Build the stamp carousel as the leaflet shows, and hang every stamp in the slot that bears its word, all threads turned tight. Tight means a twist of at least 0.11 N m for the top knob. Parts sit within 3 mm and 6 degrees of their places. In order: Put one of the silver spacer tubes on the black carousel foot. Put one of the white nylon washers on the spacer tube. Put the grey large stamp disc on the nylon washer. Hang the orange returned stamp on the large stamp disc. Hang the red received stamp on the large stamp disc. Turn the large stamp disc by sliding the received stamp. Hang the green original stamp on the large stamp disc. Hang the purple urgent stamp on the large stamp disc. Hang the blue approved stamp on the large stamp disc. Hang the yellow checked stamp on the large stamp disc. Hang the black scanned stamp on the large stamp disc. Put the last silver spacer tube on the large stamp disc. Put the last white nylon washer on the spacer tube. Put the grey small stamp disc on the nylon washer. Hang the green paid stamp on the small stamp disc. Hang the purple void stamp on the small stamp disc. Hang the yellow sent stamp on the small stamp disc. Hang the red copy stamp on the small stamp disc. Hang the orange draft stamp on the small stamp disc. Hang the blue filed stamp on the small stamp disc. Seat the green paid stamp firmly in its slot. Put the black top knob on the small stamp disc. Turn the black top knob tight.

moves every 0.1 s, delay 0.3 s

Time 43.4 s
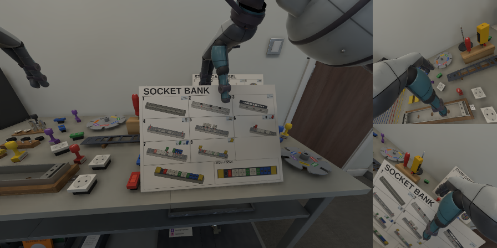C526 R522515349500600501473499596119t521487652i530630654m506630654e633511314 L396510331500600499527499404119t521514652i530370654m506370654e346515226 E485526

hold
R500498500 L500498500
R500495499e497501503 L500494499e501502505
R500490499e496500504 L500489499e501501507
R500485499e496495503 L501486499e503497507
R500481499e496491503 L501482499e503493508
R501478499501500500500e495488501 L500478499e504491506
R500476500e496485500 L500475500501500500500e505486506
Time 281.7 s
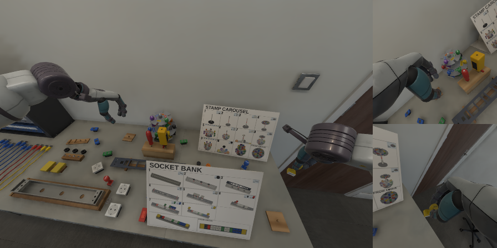C542 R621611325501600500590499544016t521541653i534578655m509576654e676541232 L417592368500600501466501406035t521470653i534415655m508415655e337540254 E500542

R457495533500485501500e491483548
R456498534500486500500
R456500533500486501500
R456499533501485501500
R456500532501485501500
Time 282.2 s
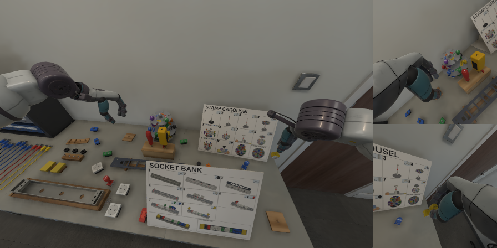C542 R600603340501600499572500569016t521541653i534577655m509576654e671533254 L417592368500600500466500406035t521470653i534415655m508415655e337540253 E500542

R456501533500486501500e480490544
R456501533500486501500e478488542
R455500533501485501500
R456500533501485501500
R456501531501486501500
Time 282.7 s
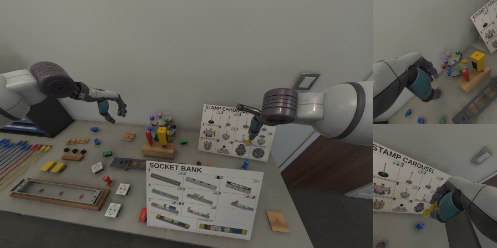C542 R575603358501600499551501586016t521541653i534577655m509576654e660528279 L417592368500600501466501406035t521470653i534415655m508415655e337540254 E500542

R454500530501486501500e473494535
R451500525501485501500
R449500520501485501500
R448501515501485501500
R446500511501486501500e471497528
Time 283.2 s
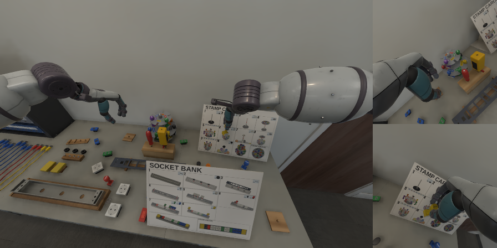C542 R549604374501600499525500597016t521541653i534577655m509576654e644525300 L417592369500600501466501406035t521470653i534415655m508415655e337540254 E500542

R445500507500486502500e469496527
R445500506500485501500e470499525
R446500505501485501500e467499524
R446499505501486501500
R446500505500486501500
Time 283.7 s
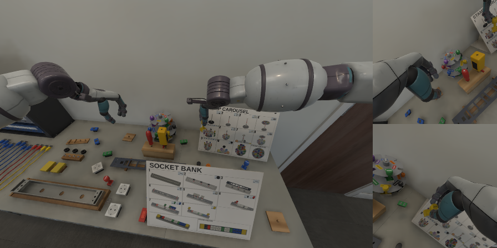C542 R519603379501600499497501600016t521541653i534577655m509576654e627523315 L417592368500600500466500406035t521470653i534415655m508415655e337540254 E500542

R445501505500486501500
R445500506500486501500t503510497
R445500505500486501500e463502518
R445500505501485502500e462501516
R445501505501485502500
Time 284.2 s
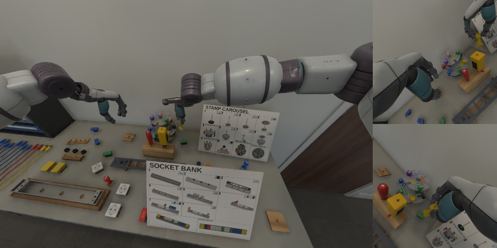C542 R489604382501600499470501595016t521541653i534577655m509576654e606524327 L417592368500600501466501406035t521470653i534415655m508415655e337540254 E500542

R449507505500485501500
R456517504500484501500
R470524504501486502500
R487525503501490502500
R499520501500494501500
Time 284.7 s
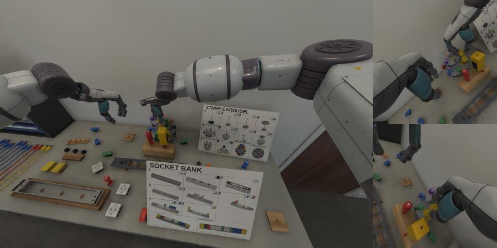C542 R461607384501600499444501583016t522541653i534577655m509576654e585527335 L417592369500600501466501406035t521470653i534415655m508415655e337540254 E500542

hold
R502502500
hold
hold
hold
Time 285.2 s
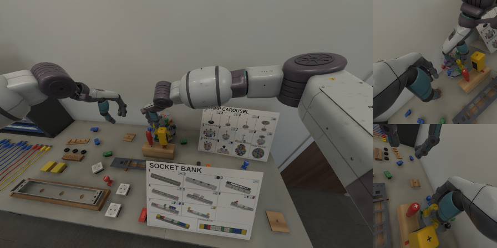C542 R457615384500600500436501577016t522541653i534577655m509576654e583533336 L417592369500600501466501406035t521470653i534415655m508415655e336540254 E500542

hold
R502500504502503502500
R504500507504505504500
R505501509504504503500
R504501511502503502500
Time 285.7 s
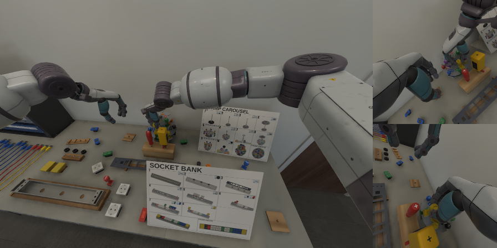C542 R457615385499600501437499578016t522541653i534577655m509576654e583533336 L417592368500600501466501406035t521470653i534415655m508415655e337540254 E500542

R503501513501502501500
R501501514e498498501
R494500513
R486500511
R482499512
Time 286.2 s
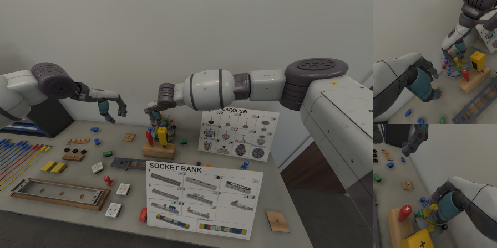C542 R459615391496600505441494581016t522541653i534577655m509576654e585534336 L417592368500600501466501406035t521470653i534415655m508415655e337540254 E500542

R483500514
R485500516
R488499519
R492499520
R496499521
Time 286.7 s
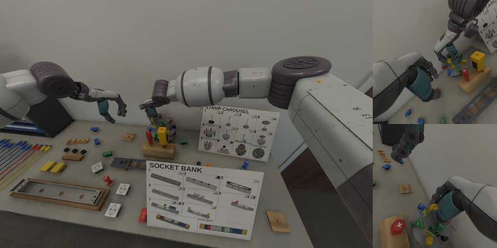C542 R451615399496600504441494581016t522541653i534577655m509576654e575535338 L417592368500600501466501406035t521470653i534415655m508415655e337540254 E500542

R500500521
R504500520
R504503512t500510497
R502507504
R502506500
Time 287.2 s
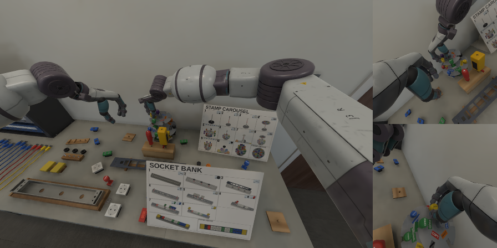C542 R449614410496600504441494581016t523541653i534578655m509575654e569537338 L417592368500600501466501406035t521470653i534415655m508415655e337540254 E500542

hold
hold
hold
Rt500505499i499496499m500498499 L497508492t500498500i500501500m501501500
Rt501500500i500499500m500499500 L493517483500499500500
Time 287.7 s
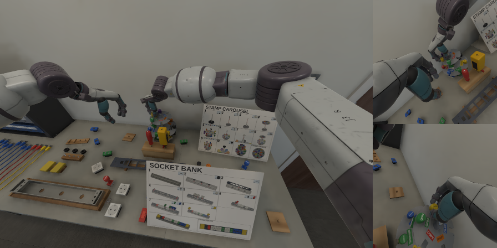C542 R449616411495600505441493581015t522541653i534578655m509576654e569538338 L417592368500600501466501406035t521470653i534415655m508415655e337540253 E500542

R501501499500500500500t500499500i500501500m500501500 L489527474500498500500
L487532467500498500500
Rt500499500i500501500m500502500 L486536464500498500500
R500500499i500501500 L486536464500498500500
Rt500495500i500505500m500506500 L485537464499498500500
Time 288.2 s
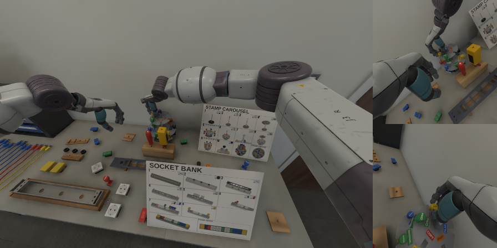C542 R449616411495600505441493581018t523539653i535580655m509577655e569538338 L413603358500600501468500405032t522468653i534415655m509415655e334542242 E500542

R500499500t499492500i499508499m500508500 L485537464499498499500
R499490501t499492500 L486537464500498499500
R499480502i499502500 L486536464500497500500
R508475499500501500500 L486535465
R521478495500503500500 L487534467500498500500
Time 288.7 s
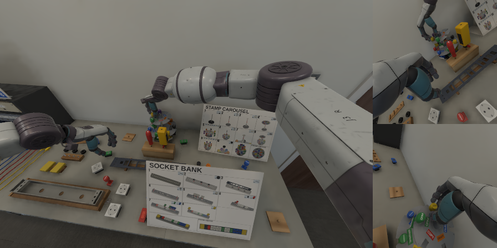C542 R449615411495600505441493581033t522532653i534587654m509585655e569537338 L405623337500600501472501404032t522468653i534416655m509416655e331541222 E500542

R536484491499504500500i500499500e533483493 L490527474
R546490488499505500500 L494518482499499500500e499499487
R551493487499506499500 L497509491
R552497486498506499500
R551492487498506499500
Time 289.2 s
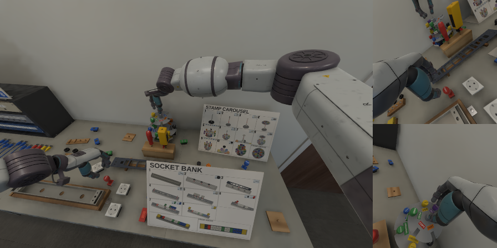C542 R463604408495600505446493584035t521530653i534586655m509586655e583529336 L399639322500600501475501403032t522468653i534416655m509416655e331539211 E500542

R551494486498506499500
R551494486499506499500e542491480
R552493486499506499500e541490478
R551493487498505499500e540494477
R551495487498505499500e540496475
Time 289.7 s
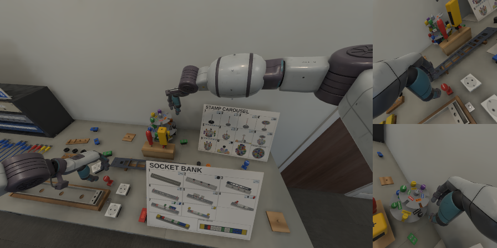C542 R491601401497600504456495590035t521530653i534586655m509586655e608526327 L399639321500600500476500403032t522468653i534416655m509416655e331539210 E500542

R551494487498506499500e539495473
R551493486499506499500e538495471
R551493486499506499500e536496470
R551493486498506499500e534497469
R551493487498506499500e534499467
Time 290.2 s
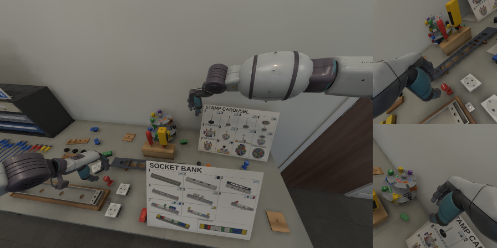C542 R519598393498600503466496594035t521530653i534586655m509586655e630523313 L399639321500600500476500403032t522468653i534416655m509416655e331539210 E500542

R551494487499506499500e532500466
R551494487499506499500e530500465
R550492487499506499500e528500464
R550495486498506499500e528505463
R550493487499505500500e525503462
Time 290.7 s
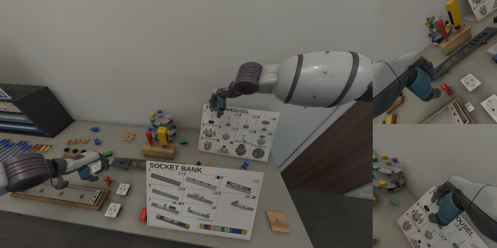C542 R547594387499600503477497597035t521530653i534586655m509586655e649523294 L399639321500600500476500403032t522468653i534416655m509416655e331539210 E500542

R549495487498505499500
R545491489499506499500
R536497490499505499500
R525496494
R513498497499501500500
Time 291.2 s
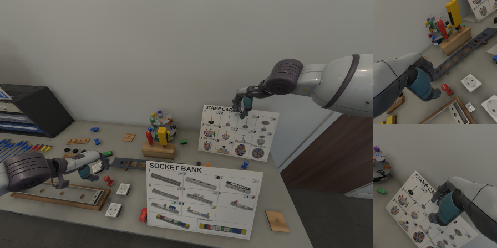C542 R574591380500600501487499599035t521530653i534586655m509586655e662526275 L399640322500600500476500403032t522468653i534416655m509416655e331540211 E500542

R504500500499501500500
hold
hold
hold
R500500499
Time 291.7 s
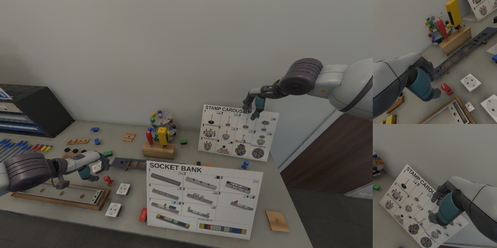C542 R581590378500600500490500600035t521530653i534586655m509586655e665527269 L399640322500600500476500403032t522468653i534416655m509416655e331540210 E500542

L501501499
L505504497
L508509495
L508514495
L506517496
L503517498
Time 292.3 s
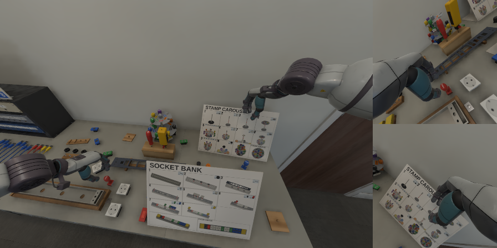C542 R581590378500600500490500600035t521530653i534586655m509586655e665527269 L400641321500600500476500403032t522468653i534416655m509416655e331540212 E500542

L501514499
L500508500
hold
hold
hold
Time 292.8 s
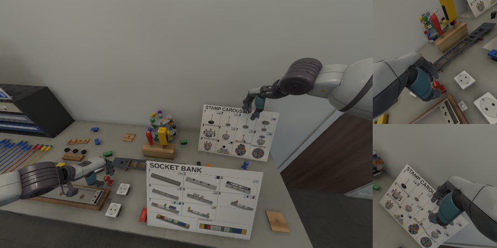C542 R581590378500600500490500600035t521530653i534586655m509586655e665527269 L403649319500600500476500403032t522468653i534416655m509416655e331542215 E500542

Lt500496500i500504500m500504500
Lt500495500i500506500m500505500
Lt500495500m500506500
Lt500495500i500506500m500506500
Lt500495500i500506500m500506500
Lt500498500i500506500m500502500
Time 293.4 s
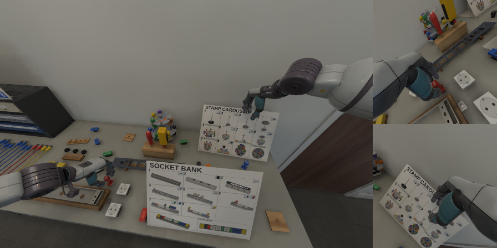C542 R581590378500600500490500600035t521530653i534586655m509586655e665527269 L402650319500600500476500403024t522464653i534420655m509419655e331542215 E500542

Li500501499m499502499
Lt500494498i499502499m499503498
Lt500490497i499503499m499504498
Lt500492498
L500494500
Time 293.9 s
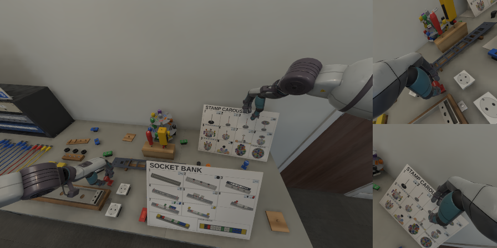C542 R581590378500600500490500600035t521530653i534586655m509586655e665527269 L402649319500600500476500403018t522463654i534425655m509423655e331542215 E500542

L500483500
L503470503501502500500
L508461509500505500500
L514456514500508500500e500501502
Re500498500 L518455518500510500500t500492498
